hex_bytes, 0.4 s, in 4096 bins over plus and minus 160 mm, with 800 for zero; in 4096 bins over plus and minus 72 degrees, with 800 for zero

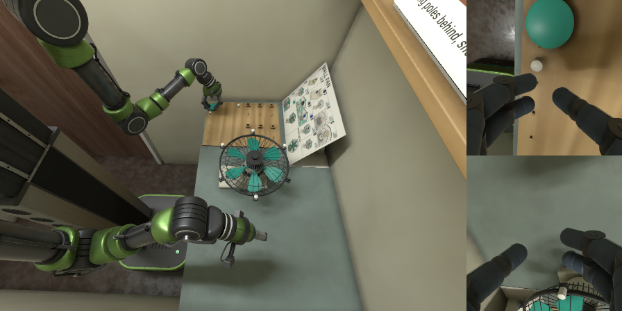R 49 641 109, 34 94 6, -93 32 20, 30, tips 0 -24 146, 12 23 147, -12 23 147. L -108 800 767, -9 100 -1, 100 9 -2, 14, tips 0 16 146, 12 -15 147, -12 -15 147. Base. Camera 877, 0 86 51, 100 0 0

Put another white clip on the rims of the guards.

7FC7FF801800800800C308008008008008008008008008008267D98128007FF7F1E35800800800800800800800800800800800800
